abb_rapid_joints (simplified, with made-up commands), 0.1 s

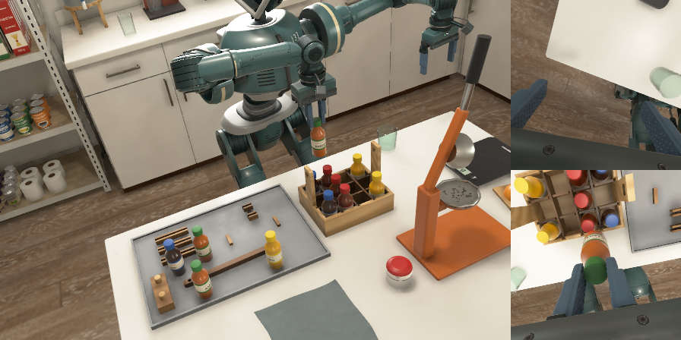R joints 121 27 -101 107 -63 86 85, 387 -64 1030, 0 0 -100, -16 -99 0, 25. L joints 5 96 9 111 101 -101 23, 345 443 999, 0 0 -100, 0 -100 0, 110. Torso joints 334. Base. Camera 1293 -668 1720, -73 32 -61, 50 85 -15
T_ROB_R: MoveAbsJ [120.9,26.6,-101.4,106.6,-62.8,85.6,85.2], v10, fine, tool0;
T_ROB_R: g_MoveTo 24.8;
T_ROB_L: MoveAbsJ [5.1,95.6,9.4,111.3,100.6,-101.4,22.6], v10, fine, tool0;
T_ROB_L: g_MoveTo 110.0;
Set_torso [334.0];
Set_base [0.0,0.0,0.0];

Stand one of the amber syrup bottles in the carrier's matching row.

T_ROB_R: MoveAbsJ [118.1,19.1,-101.7,99.0,-64.3,84.2,84.8], v400, fine, tool0;
T_ROB_R: g_MoveTo 0.0;
T_ROB_L: MoveAbsJ [5.2,95.6,9.4,111.3,100.6,-101.4,22.6], v10, fine, tool0;
Set_base [-0.1,-0.1,0.0];
